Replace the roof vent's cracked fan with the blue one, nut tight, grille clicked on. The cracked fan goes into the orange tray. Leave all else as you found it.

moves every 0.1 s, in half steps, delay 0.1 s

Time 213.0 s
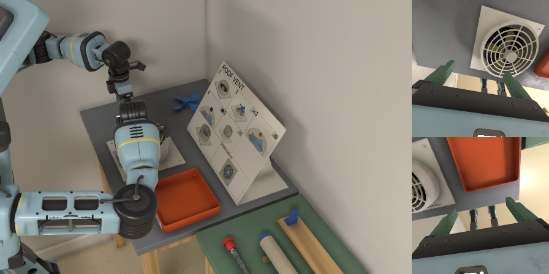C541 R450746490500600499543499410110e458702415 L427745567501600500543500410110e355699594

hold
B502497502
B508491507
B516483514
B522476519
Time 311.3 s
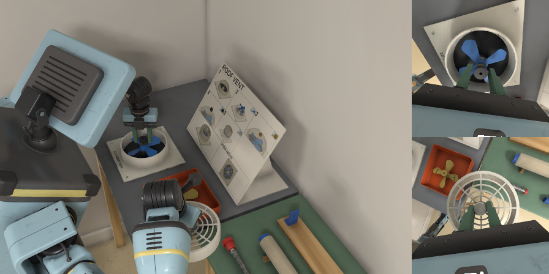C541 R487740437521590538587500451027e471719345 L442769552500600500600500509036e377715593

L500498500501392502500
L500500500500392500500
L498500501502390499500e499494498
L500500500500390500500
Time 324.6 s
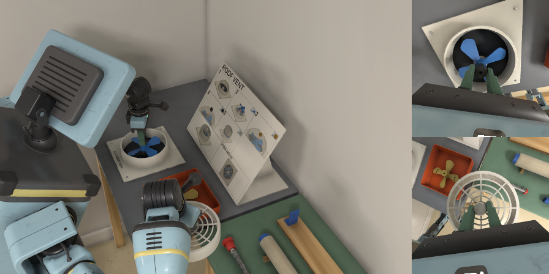C541 R487739437521590538587500451027e471719345 L442769552500600500496500400026e378718593

R483500543500496500500 L500496500
R475500565500494500500 L500478500500492500500
R468498583500492500500 L501456502500488500500
R464498591500492500500e564482600 L508436514500482500500e502490499
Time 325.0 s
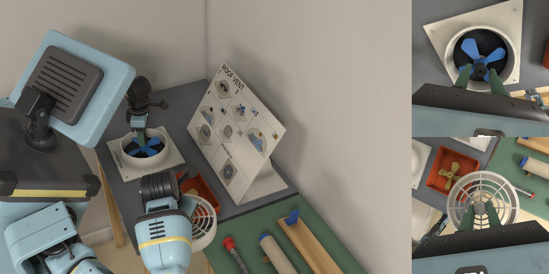C541 R484740443520590538588500453027e479718353 L442768552500600500498500400040e378717593

R464500594500492500500e558480604 L518424529500476500500e502462493
R462500595502492499500e549484609 L530438552500472500500e505454491
R462500595503490500500e537486610 L545458574500472500500
R465500595501490502500e528484608 L550476585500476500500
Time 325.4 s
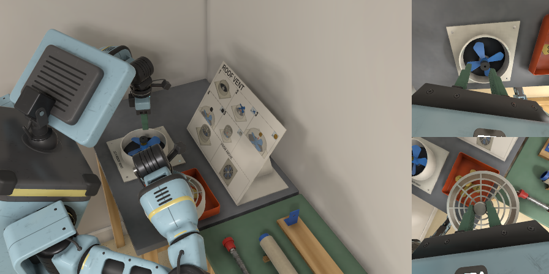C541 R476740466518590539591500459027e492715377 L446752558500600500516500401040e378710592

R465498595500492500500 L553480588500476500500
R464500594500492500500 L552484586500476500500
R462500595503492500500 L552484586502476499500
R462500595503492500500 L552482586502476499500
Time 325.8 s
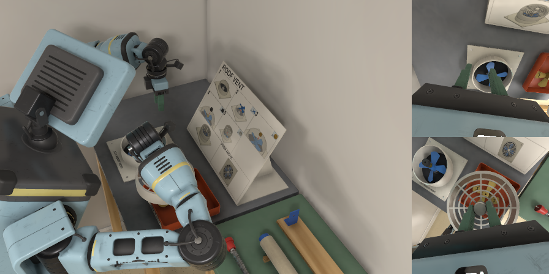C541 R468740488515590540594500465027e497711402 L457747577499600499535499406040e383708590

R464500594500492500500 L548484582502478499500
R464500594500490500500e481484593 L540488568503482500500
R464498594502490499500 L528490546503488500500
R465498593502492499500 L516494523503494498500
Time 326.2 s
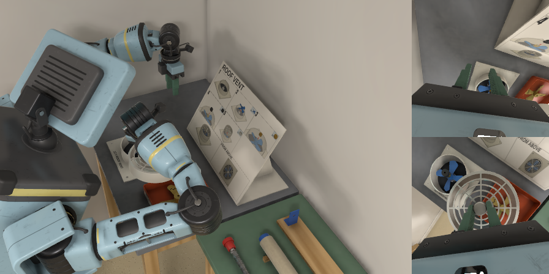C541 R459740509512590541596500471027e494709425 L468743595499600499550499413040e394706584

R467498594503492500500
R465498595503492500500
R465500595502492499500
R465504592502492499500
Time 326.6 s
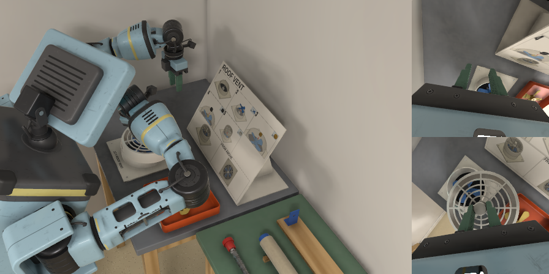C541 R452740530509590542597501477027e487708444 L470743598500600500552500415040e396706582

R467512588500490500500
R474538571
R484564548503496500500
R494566522
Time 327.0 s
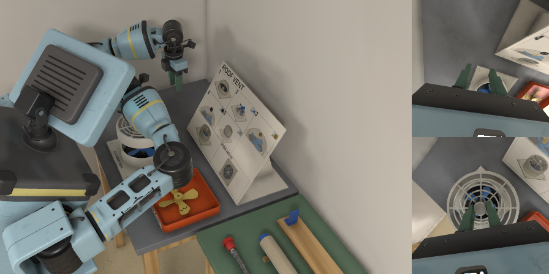C541 R444744549507591542599500483027e477709460 L469743598500600500552500415040e396706582

R501550504
R502526499
R502508499
hold
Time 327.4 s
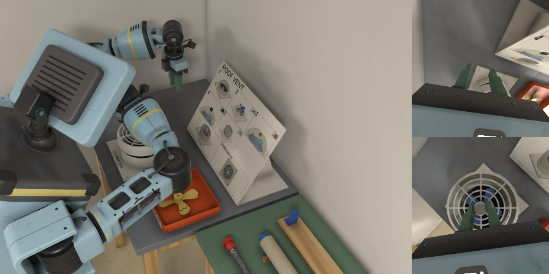C541 R443755552507590543599501484027e476716461 L470743597500600500552500415040e396706582

hold
R502510499
R499520498
R499526498
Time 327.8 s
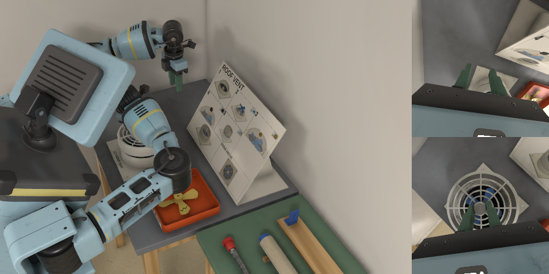C541 R444756552507590543599501484027e476716461 L470743597500600500552500415040e396706582

R500524500
R500522500
R499522498
R499530498
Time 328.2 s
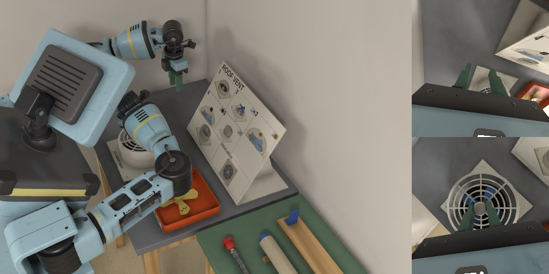C541 R444761552507590544599500484027e477719461 L470743597500600500552500415040e396706582

R499536498
R499536498
hold
R499538498
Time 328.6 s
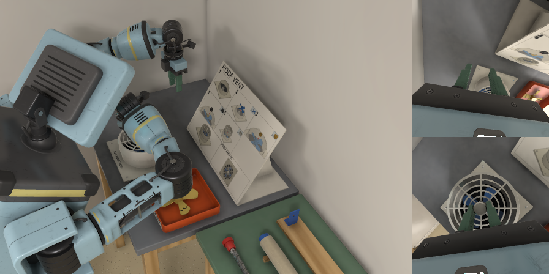C541 R444761552507588546599500484027e477719461 L469743597500600500552500415040e396706582

hold
R499534498
R499520498
R499508498491500502523
R499504498
R500502500
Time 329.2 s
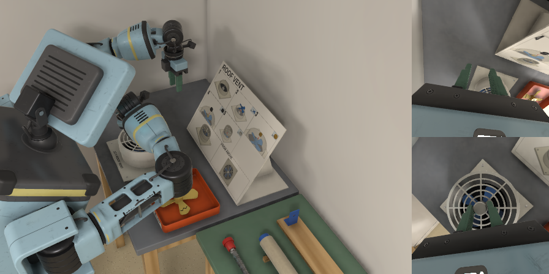C541 R443762552507590544599500484038e477719461 L470743598500600500552500415040e396706582

hold
R500494500500500500503
R500478500
R502456499500500500507
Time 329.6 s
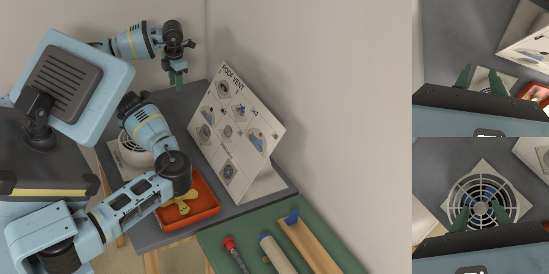C541 R443761552507590543599500484053e477719461 L470743597500600500552500415040e396706582

R503430490
R506416478500500500507
R511428451
R515448431500500500503
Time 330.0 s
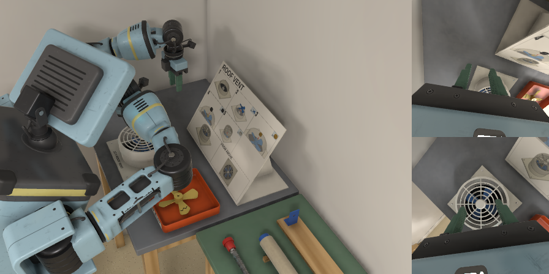C541 R444745548507590543599500484067e477711460 L470743597500600500552500415040e396706582

R514468433
R511482449
R505494471
hold
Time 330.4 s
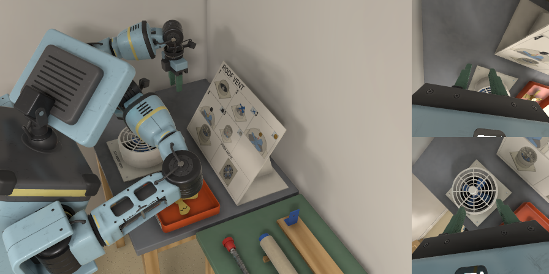C541 R447739536507590544599500484070e484707449 L470743597500600500552500415040e396706582

hold
hold
hold
hold
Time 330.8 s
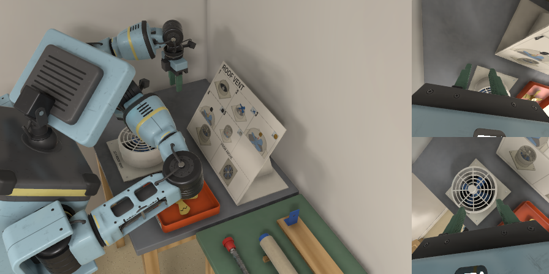C541 R447739535507590543599500484070e484707449 L470743597500600500552500415040e396706582

hold
hold
hold
hold
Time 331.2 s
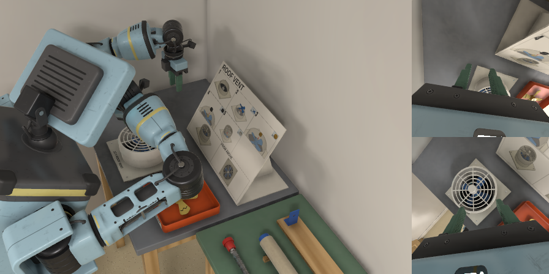C541 R447739535507590543599500484070e484707449 L470743597500600500552500415040e396706582

hold
hold
hold
hold
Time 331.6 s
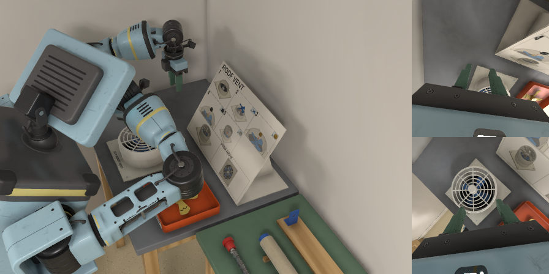C541 R447739535507590543599500484070e484707449 L470743597500600500552500415040e396706582

done
